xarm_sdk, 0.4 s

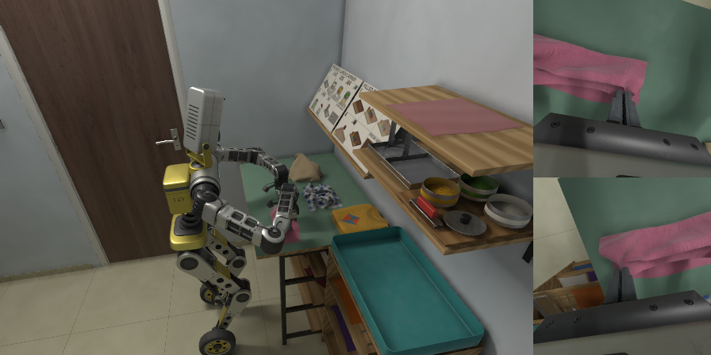R 402 -135 860, -1 0 -100, 0 100 0, 3. L 403 26 861, -1 0 -100, 1 100 0, 3. Base. Camera 158 -1208 1826, 12 84 -53, 98 -17 -5
right.set_servo_cartesian([402.2, -135.1, 860.2, -179.9, -0.4, 179.9])
right.set_gripper_position(19)
left.set_servo_cartesian([402.7, 26.2, 860.6, -179.8, -0.4, 179.4])
left.set_gripper_position(21)
base.move(0.0, 0.0, 0.0)

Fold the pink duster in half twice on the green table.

right.set_servo_cartesian([394.2, -136.9, 889.5, -179.7, 1.9, 179.9])
right.set_gripper_position(33)
left.set_servo_cartesian([393.8, 25.5, 889.8, -180.0, 2.0, 179.3])
left.set_gripper_position(44)
base.move(-0.1, -0.1, 0.0)
